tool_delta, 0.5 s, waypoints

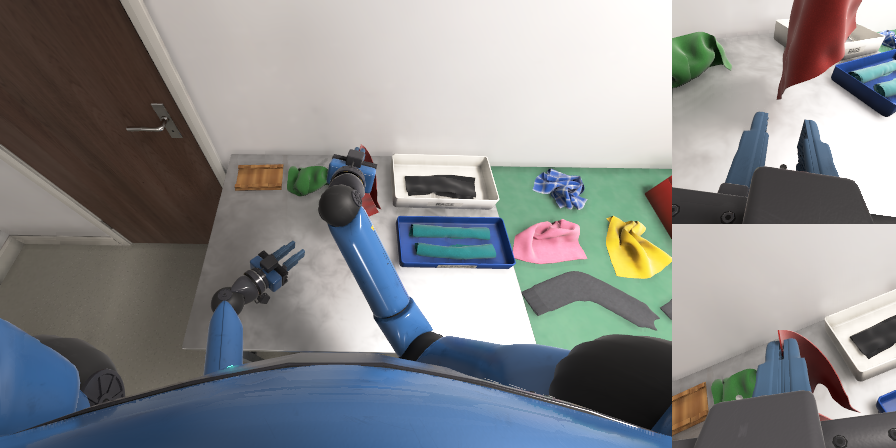R 54 534 493, 21 39 90, 97 6 -25, 2. L -113 766 353, 65 24 72, 74 0 -67, 28. Base. Head 0 60. Camera 894, 0 87 50, 100 0 0

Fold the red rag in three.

R511510513469499511498 B500500500
